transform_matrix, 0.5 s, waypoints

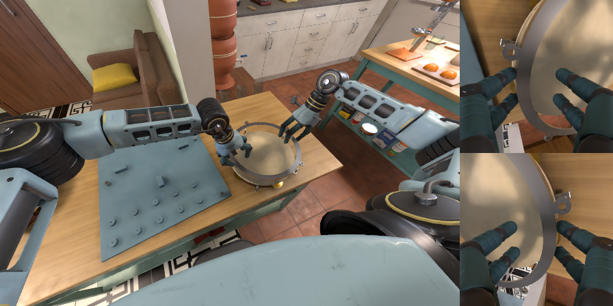R 435 -368 97, -4 33 -94, 10 -94 -34, 44, tips 18 -30 131, 19 30 131, -19 30 131, -19 -30 131. L 412 -142 97, 4 -33 -94, 10 -94 33, 44, tips 18 30 131, 19 -30 132, -19 -30 131, -19 30 131. Base. Head -18 54. Camera 123 -25 553, 55 -17 -82, -30 -95 0
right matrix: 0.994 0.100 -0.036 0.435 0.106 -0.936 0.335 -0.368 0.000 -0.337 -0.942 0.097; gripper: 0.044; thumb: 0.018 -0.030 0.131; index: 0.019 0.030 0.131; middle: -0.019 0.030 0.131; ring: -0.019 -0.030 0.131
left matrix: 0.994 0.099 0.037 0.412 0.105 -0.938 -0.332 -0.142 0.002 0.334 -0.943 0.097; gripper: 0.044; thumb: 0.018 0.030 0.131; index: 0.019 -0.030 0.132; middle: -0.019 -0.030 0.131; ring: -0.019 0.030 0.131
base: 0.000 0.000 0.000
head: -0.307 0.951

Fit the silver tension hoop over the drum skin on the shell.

right matrix: 0.994 0.097 -0.042 0.434 0.105 -0.934 0.341 -0.363 -0.006 -0.344 -0.939 0.072; gripper: 0.029; thumb: 0.018 -0.029 0.130; index: 0.019 0.021 0.129; middle: -0.019 0.022 0.130
left matrix: 0.994 0.099 0.035 0.411 0.105 -0.935 -0.339 -0.143 0.000 0.341 -0.940 0.072; gripper: 0.029; index: 0.019 -0.021 0.130; middle: -0.019 -0.021 0.130
